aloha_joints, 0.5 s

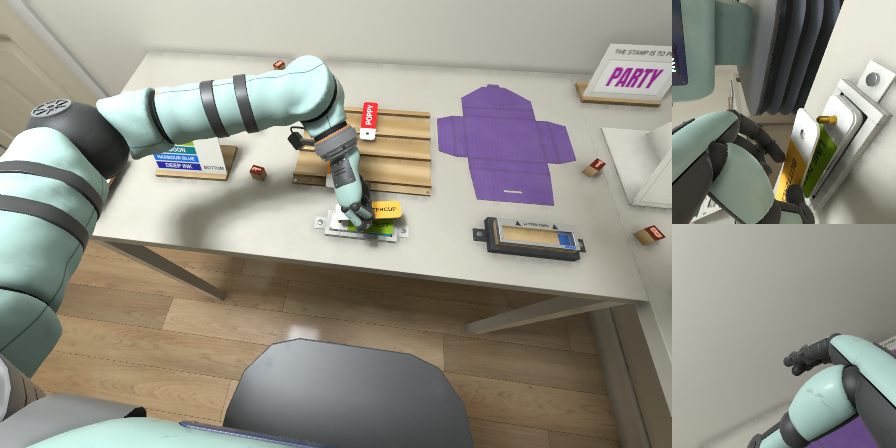R joints 87 85 -38 143 -156 93 -60, 488 -147 352, 58 70 -42, 78 -62 3, 81, tips 13 -10 103, 18 89 104, 3 90 105. L joints 80 43 -67 97 150 -85 -99, 415 -6 46, 5 -55 -83, 99 13 -3, 16, tips 14 -19 91, 14 -58 92, 5 -37 59. Torso joints 166. Base. Camera 183 10 458, 44 9 -90, 13 -99 -3
[1.394, 0.757, -1.177, 1.693, 2.612, -1.491, -1.722, 0.19, 0.014, -0.019, 0.091, 0.014, -0.058, 0.092, 0.005, -0.037, 0.059, 1.521, 1.477, -0.655, 2.501, -2.719, 1.618, -1.043, 1.00, 0.013, -0.010, 0.103, 0.018, 0.089, 0.104, 0.003, 0.090, 0.105, 0.166, 0.000, 0.000, 0.000]

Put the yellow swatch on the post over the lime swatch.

[1.414, 0.742, -1.197, 1.677, 2.690, -1.616, -1.773, 0.15, 0.014, -0.021, 0.090, 0.014, -0.054, 0.091, 0.005, -0.037, 0.059, 1.522, 1.478, -0.654, 2.501, -2.718, 1.618, -1.043, 1.00, 0.013, -0.010, 0.103, 0.018, 0.089, 0.104, 0.003, 0.090, 0.105, 0.166, 0.000, 0.000, 0.000]
